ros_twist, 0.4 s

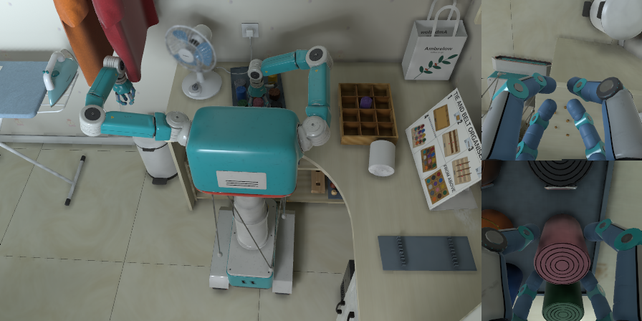R 413 -15 65, 0 0 -100, -81 59 0, 60, tips 0 -36 123, 37 0 123, 0 37 123, -37 0 123. L 279 558 198, -1 1 -100, 60 80 0, 20, tips 0 17 123, 17 0 123, 0 -17 123, -17 0 123. Base. Camera -1026 -188 1621, 57 11 -81, 10 -99 -7

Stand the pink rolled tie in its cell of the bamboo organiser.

right_twist: {linear: {x: 0.000, y: 0.000, z: 0.000}, angular: {x: 0.00, y: 0.00, z: 0.00}}
right_gripper: {position: 0.051}
right_thumb: {thumb_x: 0.000, thumb_y: 0.012, thumb_z: 0.000}
right_index: {index_x: -0.013, index_y: 0.000, index_z: 0.000}
right_middle: {middle_x: 0.000, middle_y: -0.010, middle_z: 0.000}
right_ring: {ring_x: 0.009, ring_y: 0.000, ring_z: 0.000}
left_twist: {linear: {x: 0.000, y: 0.000, z: 0.000}, angular: {x: 0.00, y: 0.00, z: 0.00}}
left_gripper: {position: 0.020}
left_thumb: {thumb_x: 0.000, thumb_y: 0.000, thumb_z: 0.000}
left_index: {index_x: 0.000, index_y: 0.000, index_z: 0.000}
left_middle: {middle_x: 0.000, middle_y: 0.000, middle_z: 0.000}
left_ring: {ring_x: 0.000, ring_y: 0.000, ring_z: 0.000}
cmd_vel: {linear: {x: 0.000, y: 0.000}, angular: {z: 0.000}}
